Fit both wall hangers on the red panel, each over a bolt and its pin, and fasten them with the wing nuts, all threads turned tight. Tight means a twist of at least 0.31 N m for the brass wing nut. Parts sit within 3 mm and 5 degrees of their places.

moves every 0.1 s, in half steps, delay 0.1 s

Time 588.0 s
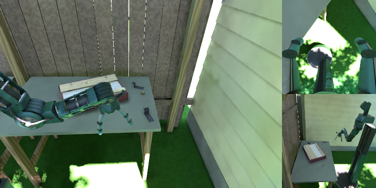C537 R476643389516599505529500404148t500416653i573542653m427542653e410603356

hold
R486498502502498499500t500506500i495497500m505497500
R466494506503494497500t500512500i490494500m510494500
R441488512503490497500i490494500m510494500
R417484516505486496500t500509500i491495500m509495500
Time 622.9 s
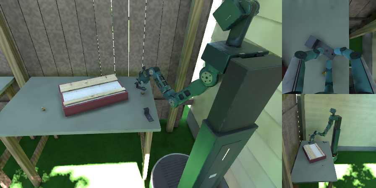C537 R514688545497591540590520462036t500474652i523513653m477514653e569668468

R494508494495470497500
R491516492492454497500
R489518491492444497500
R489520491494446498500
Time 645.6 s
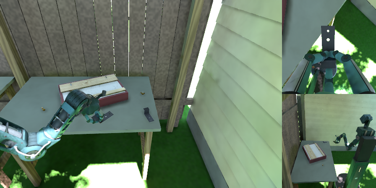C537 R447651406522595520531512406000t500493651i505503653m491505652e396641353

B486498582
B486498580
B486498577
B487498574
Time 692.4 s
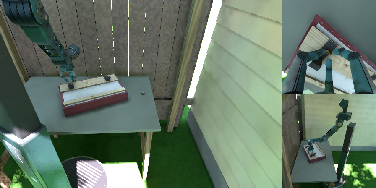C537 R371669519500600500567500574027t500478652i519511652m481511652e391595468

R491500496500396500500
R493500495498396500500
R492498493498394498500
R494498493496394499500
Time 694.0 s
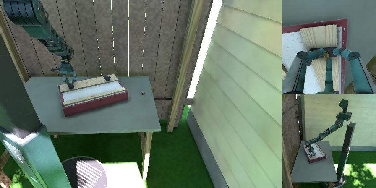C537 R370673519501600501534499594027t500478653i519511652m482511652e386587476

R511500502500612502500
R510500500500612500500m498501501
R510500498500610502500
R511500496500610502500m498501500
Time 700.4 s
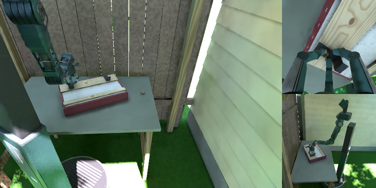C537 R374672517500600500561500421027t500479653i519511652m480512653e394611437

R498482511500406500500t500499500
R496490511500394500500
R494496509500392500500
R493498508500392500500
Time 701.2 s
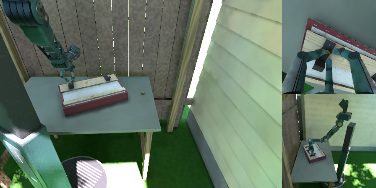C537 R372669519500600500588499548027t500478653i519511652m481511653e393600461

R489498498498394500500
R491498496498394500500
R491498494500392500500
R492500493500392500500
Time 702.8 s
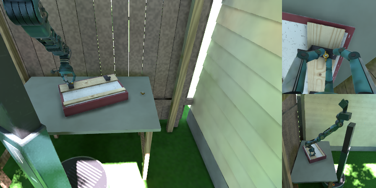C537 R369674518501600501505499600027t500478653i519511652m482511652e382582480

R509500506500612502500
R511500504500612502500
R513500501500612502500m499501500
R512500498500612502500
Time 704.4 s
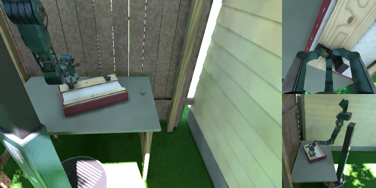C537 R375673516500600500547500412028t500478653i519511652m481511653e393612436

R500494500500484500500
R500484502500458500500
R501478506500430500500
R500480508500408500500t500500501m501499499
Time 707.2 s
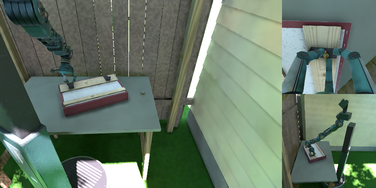C537 R370674518501600501511499599027t500478653i519511652m481511652e382583479

R511500504500612502500
R513500501500612502500t500501499
R512500499500612502500m499501500
R512500498500614502500t500502499
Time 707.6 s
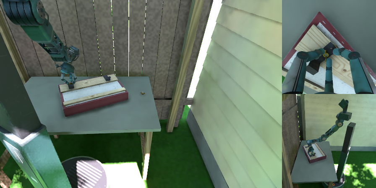C537 R372674519501600500585500552027t500477653i519511652m482510652e392597466

R509500494502612500500
R509500492502612500500
R508500490502612500500m498501501
R508500490502612500500
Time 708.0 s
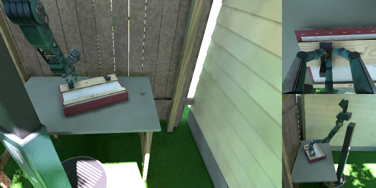C537 R374674518501600499596499473026t500478652i519511652m482510652e395607449

R506500489502610500500m497502501
R504500489502608500500
R500498492504588499500
R499498496504548499500
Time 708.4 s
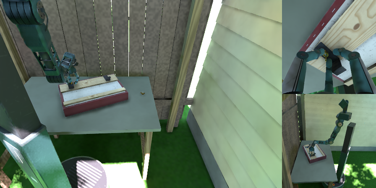C537 R375674517500600499558499418028t500478652i519511652m481511653e394611439

Rt500502499
Rt500502500
hold
R500496500500490500500t500502500m499500500
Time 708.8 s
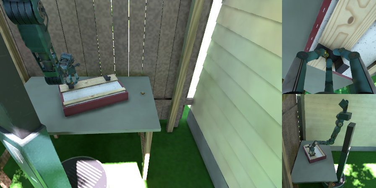C537 R375674517500600500547500412027t500478653i519511652m480511653e393612436

R500486502500464500500
R501478504500434500500
R500480508500410500500m501499500
R498486511500398500500t500499500
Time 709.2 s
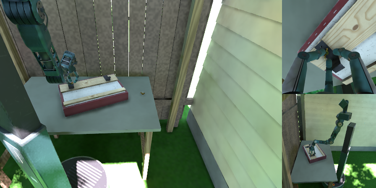C537 R374670517500600500579500439027t500480652i519511652m480512653e394610441

R496494511500394500500
R494498509500392500500
R491500506500392500500t500499500
R489498504500392500500
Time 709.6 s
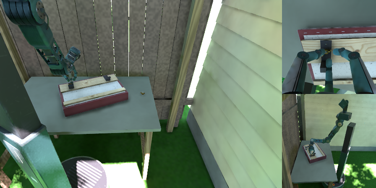C537 R373670519500600500600500503027t500479652i519511652m481511653e395606452

R490498502498392500500
R490500500498394500500
R489500498500394500500
R491500496500392500500
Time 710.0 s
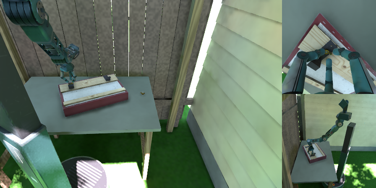C537 R371670519500600500568500573027t500478652i519511652m481511653e391596467

R492498493500392500500
R492498493500392500500
R492500493498394498500
R494500493498394498500
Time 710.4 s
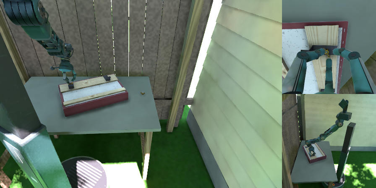C537 R370670518500600500486500599027t500478652i519511652m481511653e382586476

R496500493498392500500
R500506492498406500500
R502518491500436500500
R501524494502476500500
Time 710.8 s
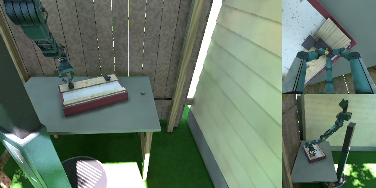C537 R369671516500600499429501570027t500478652i519511652m481511653e377590471

R500520498502520500500
R499510504502558500500
R502502510502588502500
R502500512502606502500
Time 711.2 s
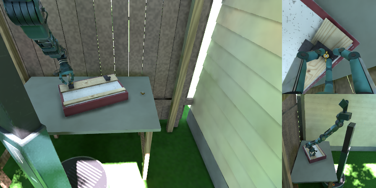C537 R369674516500600501449500586027t500478652i519511652m481511653e377587474

R506498509500612502500
R508498507498612500500
R509500506498612500500
R509500506498612502500m499500500
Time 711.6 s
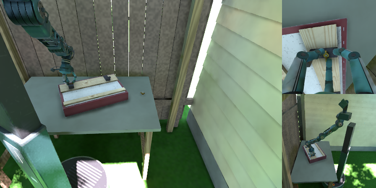C537 R370674519501600501527499596027t500478653i519511652m481511653e384585478

R511500502500612502500
R512500499500612502500
R512500498500612500500t500501500
R511500496500612500500m499501500
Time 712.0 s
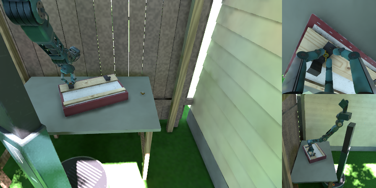C537 R372674519500600500589500547027t500477653i519511652m482511652e392597466

R511500492502612500500
R508500490502614500500t500502499
R506500491502614500500m498501500
R506500489502610500500
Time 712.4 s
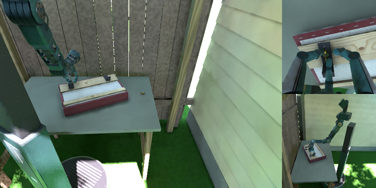C537 R374674518500600499590499457026t500478653i519511652m482510652e395608446

R504500489504606499500
R502498489504594499500
R501498494504556499500
R500498498502520500500
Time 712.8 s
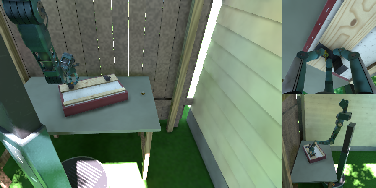C537 R375674516500600500550500413027t500477653i519511652m481511652e394611437

hold
Rt500503499
R500496500500494500500m499501501
R500488502500468500500
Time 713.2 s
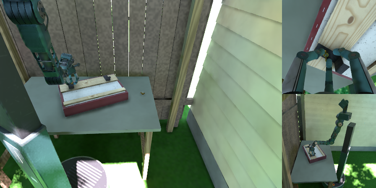C537 R375674516500600500547500412027t500478652i519511652m481511652e393612436

R501480504500440500500
R500480508500414500500
R496484511500400500500t500499501m501499500
R496492511500394500500t500498501
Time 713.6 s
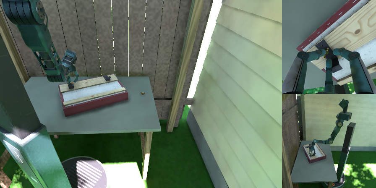C537 R374670517500600500583500444027t500480652i519511652m480512653e394610440

R494498509500392500500
R491500506500392500500
R491498504500392500500
R490498502498392500500
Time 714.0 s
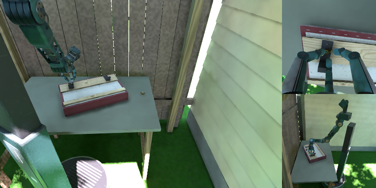C537 R373670519501600501596499529027t500478653i519511652m481511653e394602458

R490498500498394500500
R489500498500394500500
R491500498500392500500
R491498496500392500500
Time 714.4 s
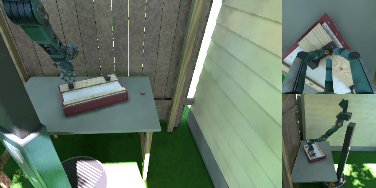C537 R371670519500600501547499588027t500478653i519511652m481511653e388592472

R492498493498394500500
R492500491498394500500
R494500493498392500500
R496500493498392498500
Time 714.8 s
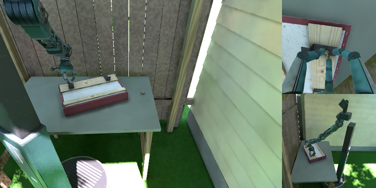C537 R369670517500600500481500598027t500478653i519511652m481511653e382586476

R499502494498400498500
R500516492500430500500
R502526491502468502500
R501522496502514500500
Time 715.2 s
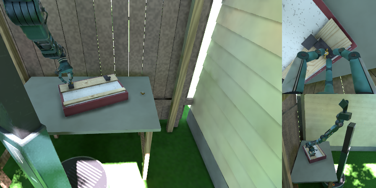C537 R369672516500600499428500569027t500478653i519511652m481511653e377590471

R499510504502550500500
R500502510504582501500
R502500510502600502500
R504500509500608502500
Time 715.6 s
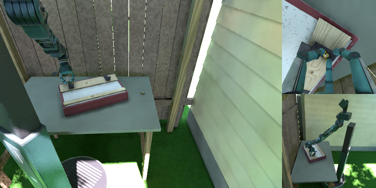C537 R369674517500600502472499596027t500478653i519511652m481511653e380584477

R508500509498610502500
R509500506498610500500
R509500504498610500500
R511500502498608500500m500500499
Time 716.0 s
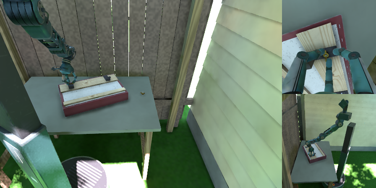C537 R370674519501600501541499591027t500478653i519511652m481511653e386586477

R510500500500598502500
R506500499500560502500
R502500498500522500500
Rm499501500
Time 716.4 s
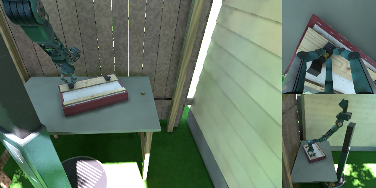C537 R372674519500600500584500554027t500478653i519511652m482511652e392596467

hold
R502500498502506500500t500501499m499501501
R505500497502538500500
R507500496500568500500
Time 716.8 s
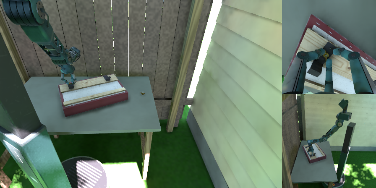C537 R372674520500600500586500550027t500477653i519511652m481511652e392597466

R509500494500584500500
R507500494500578500500
R503500495500548500500t500502500
Rm498501501
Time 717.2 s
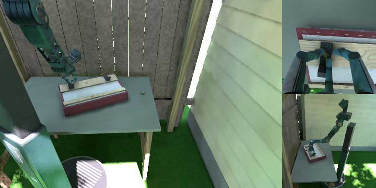C537 R373674519500600500600500498027t500477652i519511652m482510652e395604455

hold
R500500498m497502501
R502500498502508500500
R503500495502538500500t500502499
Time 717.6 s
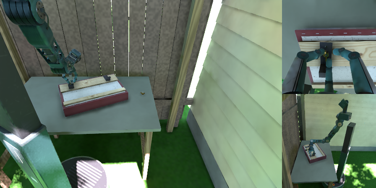C537 R373674519500600500600500493027t500478653i519511652m482511653e395605453

R505500493500570498500
R504500491500584498500t500503499
R502500491500578500500
R501500496502548500500
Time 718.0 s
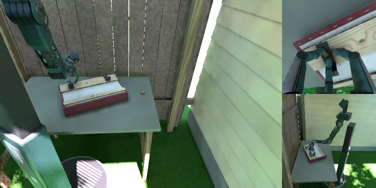C537 R375674518500600499583500444028t500476653i519511652m482510652e395610442

R500500498502518500500t500505498
Rt500506498m496502501
Rt500507498
R498500500500508500500t500507497
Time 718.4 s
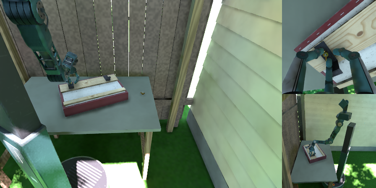C537 R375674517500600500578500438028t500475653i519511652m482510652e395610441

R500502498500528498500t500508497
R499500496500548498500m496503501
R499500494500558500500t500509497
R499500496500556500500m495503501
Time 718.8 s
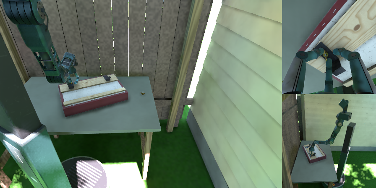C537 R375674517500600500563500422028t500475653i519511652m482510652e394611438

R500500498500534500500t500510496
R498500500502514500500t500511496
R498500502t500512496m494504502
Rt500513495
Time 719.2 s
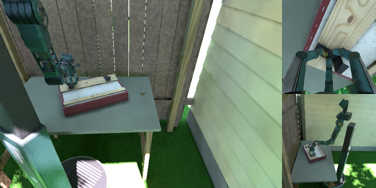C537 R375674516500600501547501412028t500474653i519511652m483510652e394612435

R499500504500500500500t500510495i504502500m489506502
R499500504500488500500t500509495m488507502
R499498504498476498500m487508502
R499494504498466498500m487507502
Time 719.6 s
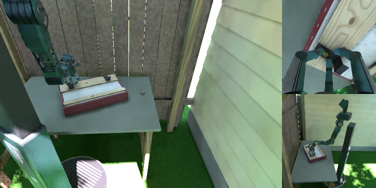C537 R375674516500600501553501415031t500476652i522513652m481511651e394612436

R499488504500462500500t500506497m488507502
R502478502500472500500m499500500
R502470500500484500500t500501500m506497500
R502480500t500494503m508496499
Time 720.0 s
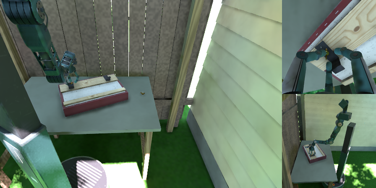C537 R374671517500600500570500429036t500482649i523513652m470517653e394611439

Rt500492503
hold
hold
Rt500499501
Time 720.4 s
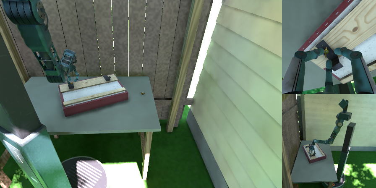C537 R374669517500600500572500430035t500475652i523513652m477513652e394611439

hold
R508492500502502500500
R518484500506504499500
R533472501508506500500
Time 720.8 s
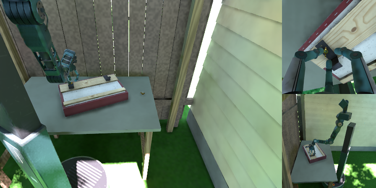C537 R376668517500600502570501429036t500474653i523513652m477513652e395611438

R547460500512510499500
R564448501514514499500
R576440500516516499500
R584436503516518499500
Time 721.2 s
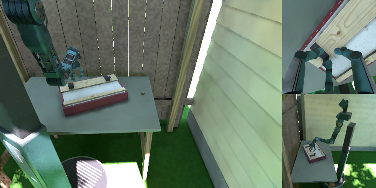C537 R387659518501599510565507424036t500474653i523513652m477513652e397612434

R589438504516520499500
R591442503514520499500
R593446503512520499500
R597448504510520498500
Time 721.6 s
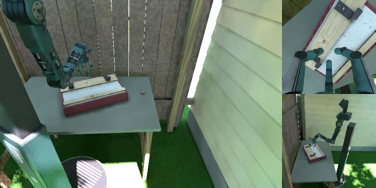C537 R406646519503598521553516417036t500474653i523513652m477513652e400613430

R597450504508522498500
R597454504506522499500
R599456506506522499500
R601458505506522499500
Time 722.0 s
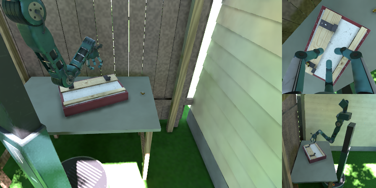C537 R429634520508596527538522410036t500474653i523513652m477513652e406611435

R603462505504522499500
R604464507502524500500
R604466507500524500500
R603468505498522500500
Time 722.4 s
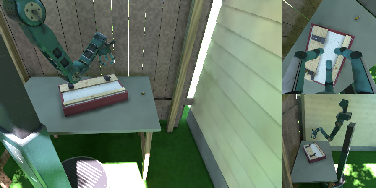C537 R449627521512595527524524406036t500474653i523513652m477513652e413609439

R603468505498522500500
R606468506496524503500
R606468506495524505500
R606470506493522506500
